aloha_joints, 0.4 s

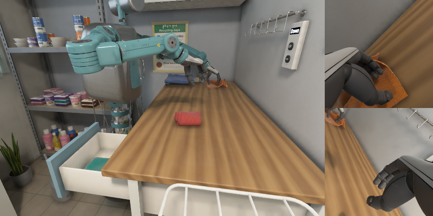R joints 57 73 -48 120 74 -45 10, 506 -260 1007, 22 16 -96, 79 55 27, 28, tips 15 25 124, 21 68 126, 5 68 126. L joints 97 47 -112 74 70 -36 42, 643 338 875, 0 0 -100, -100 2 0, 40, tips 15 -19 124, 21 -74 125, 4 -74 125. Torso joints 291. Base. Camera 487 -1004 1163, -17 92 -36, 98 18 -2
[1.691, 0.821, -1.963, 1.296, 1.227, -0.627, 0.728, 0.42, 0.015, -0.019, 0.124, 0.021, -0.074, 0.125, 0.004, -0.074, 0.125, 0.995, 1.281, -0.836, 2.091, 1.291, -0.784, 0.173, 0.29, 0.015, 0.025, 0.124, 0.021, 0.068, 0.126, 0.005, 0.068, 0.126, 0.291, 0.000, 0.000, 0.000]

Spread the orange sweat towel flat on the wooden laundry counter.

[1.656, 0.809, -1.962, 1.269, 1.209, -0.597, 0.737, 0.41, 0.016, -0.019, 0.124, 0.021, -0.074, 0.125, 0.004, -0.074, 0.126, 0.995, 1.281, -0.836, 2.090, 1.291, -0.784, 0.172, 0.29, 0.015, 0.026, 0.124, 0.021, 0.068, 0.125, 0.005, 0.068, 0.126, 0.291, 0.000, 0.000, 0.000]
